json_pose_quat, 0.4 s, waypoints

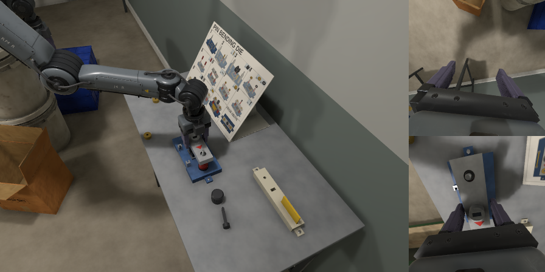R 486 -499 95, 0 0 -100, 100 -10 0, 59. L 150 220 153, 0 0 -100, 48 88 0, 94. Base. Camera 215 -1030 818, 32 56 -76, 86 -51 -1
{"right": {"position": [0.486, -0.499, 0.095], "rotation": [0.001, -0.740, -0.673, 0.001], "gripper": 0.059}, "left": {"position": [0.150, 0.220, 0.153], "rotation": [0.001, -0.246, -0.969, 0.000], "gripper": 0.094}, "base": [0.000, 0.000, 0.000]}

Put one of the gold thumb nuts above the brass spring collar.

{"right": {"position": [0.481, -0.491, 0.134], "rotation": [0.001, -0.731, -0.682, 0.001]}}
